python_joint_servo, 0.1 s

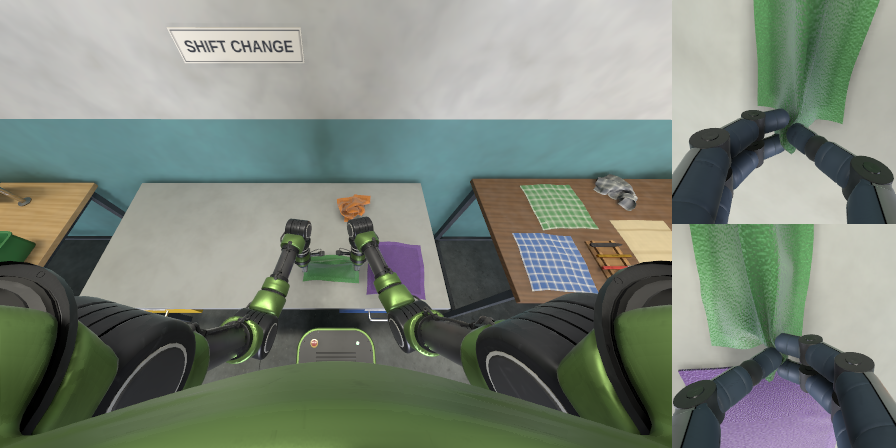R joints -19 7 78 9 -112 19, 452 -85 903, 19 0 -98, 98 2 19, 0, tips 0 -11 143, 12 2 145, -12 1 145. L joints -13 4 81 8 -113 16, 446 129 902, 19 0 -98, -98 -2 -19, 0, tips 0 10 144, 12 -5 146, -12 -5 146. Torso joints 833. Base. Head 0 60. Camera 100 0 1822, 50 0 -87, 0 -100 0
right.servo_j([-0.333, 0.117, 1.359, 0.158, -1.952, 0.334])
right.gripper.move(0.000)
right.move_thumb(0.000, -0.011, 0.143)
right.move_index(0.012, 0.002, 0.145)
right.move_middle(-0.012, 0.001, 0.145)
left.servo_j([-0.230, 0.067, 1.416, 0.133, -1.966, 0.274])
left.gripper.move(0.000)
left.move_thumb(0.000, 0.010, 0.144)
left.move_index(0.012, -0.005, 0.146)
left.move_middle(-0.012, -0.005, 0.146)
torso.move(0.833)
base.move(0.000, 0.000, 0.000)
head.move(-0.001, 1.047)

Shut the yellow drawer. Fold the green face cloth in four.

right.servo_j([-0.341, 0.081, 1.473, 0.137, -1.955, 0.345])
right.move_thumb(0.000, 0.018, 0.126)
right.move_index(0.012, -0.021, 0.131)
right.move_middle(-0.012, -0.022, 0.131)
left.servo_j([-0.232, 0.030, 1.529, 0.117, -1.966, 0.278])
left.move_thumb(0.000, -0.020, 0.124)
left.move_index(0.012, 0.020, 0.132)
left.move_middle(-0.012, 0.021, 0.131)
